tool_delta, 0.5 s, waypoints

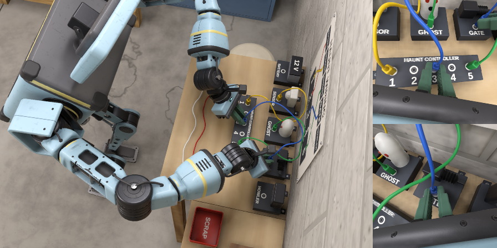R 243 1356 520, 60 75 27, 41 0 -91, 12. L 168 1358 668, 57 76 -30, -47 0 -88, 12. Base. Camera 1412, -1 90 43, 100 2 0

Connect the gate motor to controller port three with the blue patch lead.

R490500511500499500488 L491500511500499500488
